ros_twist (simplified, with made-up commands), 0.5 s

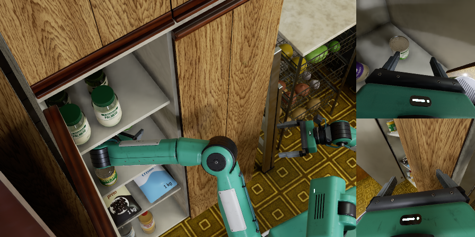R 446 -86 731, 45 84 -29, 88 -48 -2, 110. L 676 404 862, 55 -59 -59, -73 -68 0, 84. Camera -216 555 2418, 47 -18 -86, -44 -90 -5

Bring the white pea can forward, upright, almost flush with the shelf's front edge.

right_twist: {linear: {x: 0.000, y: 0.000, z: 0.000}, angular: {x: 0.00, y: 0.00, z: 0.00}}
right_gripper: {position: 0.110}
left_twist: {linear: {x: 0.097, y: 0.027, z: -0.031}, angular: {x: 0.09, y: 0.09, z: 0.12}}
left_gripper: {position: 0.084}
